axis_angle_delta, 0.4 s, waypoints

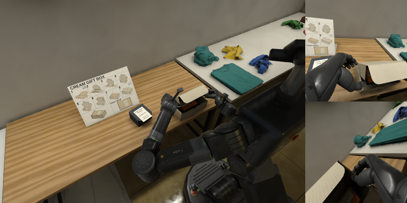R 448 -109 120, 87 44 -23, 46 -89 4, 0, tips 15 37 124, 20 53 125, 4 52 126, -12 49 121, -28 49 109. L 435 158 195, 6 -68 -73, -99 -11 2, 58, tips 15 -10 124, 21 -83 126, 4 -83 125, -12 -84 122, -28 -85 109. Base. Camera -129 617 943, 61 -33 -72, -51 -86 -4

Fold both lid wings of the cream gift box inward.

right position: 0.1 0.0 -0.2; rotation: 0.34 0.49 0.80 0.4; gripper: 0.0; thumb: -0.1 1.2 -0.4; index: 0.0 -0.7 -0.3; middle: 0.1 -0.9 -0.5; ring: 0.0 0.0 0.0; little: 0.0 0.0 0.0
left position: 1.4 -7.5 1.9; rotation: 0.68 0.37 -0.63 11.3; gripper: 5.8; thumb: 0.0 0.0 0.0; index: 0.0 -0.1 -0.1; middle: 0.0 0.0 0.0; ring: 0.0 0.0 0.0; little: 0.1 0.1 0.0
base: 0.0 0.0 0.0
